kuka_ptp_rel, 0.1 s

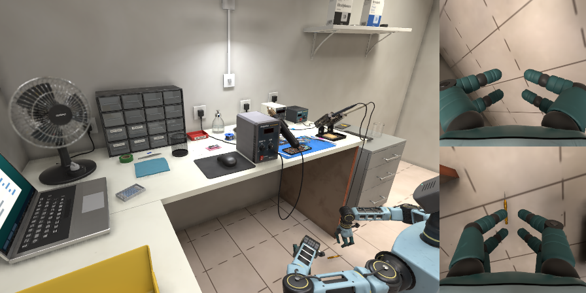R joints 54 44 -76 100 61 -89 -110, 437 -202 142, -4 -10 -99, -96 27 1, 16, tips 19 -16 131, 19 16 131, -19 16 131, -19 -16 131. L joints 91 77 -110 136 -117 56 -143, 403 204 245, 34 -23 -91, -80 44 -41, 29, tips 19 22 109, 19 -22 109, -19 -22 109, -19 22 109. Torso joints 45. Base. Camera -143 908 1214, 83 -41 -39, -45 -89 -2

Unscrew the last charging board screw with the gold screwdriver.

R: PTP_REL {A1 -0.71, A2 -1.06, A3 -0.43, A4 -2.51, A5 -0.68, A6 1.60, A7 -0.92}
R: GRIP(15.8)
L: GRIP(29.0)
